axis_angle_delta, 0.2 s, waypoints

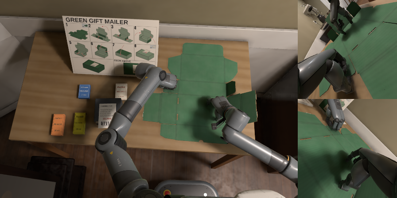R 513 -72 19, 1 1 -100, 96 28 1, 44, tips 17 6 124, 27 88 125, 6 44 75, -13 40 66. L 635 143 0, 16 0 -99, 4 100 1, 2, tips 17 -19 108, 23 -32 83, 6 -44 75, -13 -40 67. Base. Camera 124 204 1213, 35 2 -94, 3 -100 -2

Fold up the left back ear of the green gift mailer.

right position: 0.1 -0.1 -0.2; rotation: 0.27 -0.96 -0.02 0.2; gripper: 4.1; thumb: 0.2 0.3 0.0; index: 0.0 0.1 0.0; middle: 0.0 0.0 0.0; ring: 0.0 0.0 0.0
left position: -0.1 -0.4 -0.3; rotation: -0.80 0.52 -0.30 0.2; gripper: 0.1; thumb: 0.1 -0.1 0.0; index: 0.0 -0.1 0.1; middle: 0.0 0.0 -0.1; ring: 0.0 0.0 0.0
base: 0.0 0.0 0.0
